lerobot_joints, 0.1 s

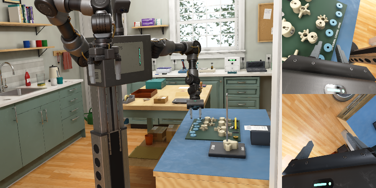R joints -32 139 34 104 -70 36 138, 479 -413 431, 0 0 -100, 0 100 0, 110. L joints 50 92 -128 114 18 12 -139, 244 438 57, 45 -54 -71, -77 -64 0, 45. Torso joints 916. Base. Camera 1450 -1097 577, -74 65 -18, 67 74 -5
{"right_j1.pos": -32.0, "right_j2.pos": 138.5, "right_j3.pos": 34.0, "right_j4.pos": 104.3, "right_j5.pos": -70.0, "right_j6.pos": 35.8, "right_j7.pos": 138.4, "right_grip.pos": 100, "left_j1.pos": 49.8, "left_j2.pos": 91.8, "left_j3.pos": -128.4, "left_j4.pos": 113.8, "left_j5.pos": 17.5, "left_j6.pos": 12.1, "left_j7.pos": -139.4, "left_grip.pos": 41, "t1.pos": 915.7, "forward.pos": 0.0, "left.pos": 0.0, "turn_left.pos": 0.0}

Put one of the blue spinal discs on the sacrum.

{"right_j1.pos": -31.9, "right_j2.pos": 138.5, "right_j3.pos": 34.0, "right_j4.pos": 104.3, "right_j5.pos": -70.0, "right_j6.pos": 35.8, "right_j7.pos": 138.4, "right_grip.pos": 100, "left_j1.pos": 47.7, "left_j2.pos": 87.0, "left_j3.pos": -129.8, "left_j4.pos": 110.8, "left_j5.pos": 22.1, "left_j6.pos": 10.8, "left_j7.pos": -138.3, "left_grip.pos": 41, "t1.pos": 915.7, "forward.pos": 0.0, "left.pos": 0.0, "turn_left.pos": 0.0}
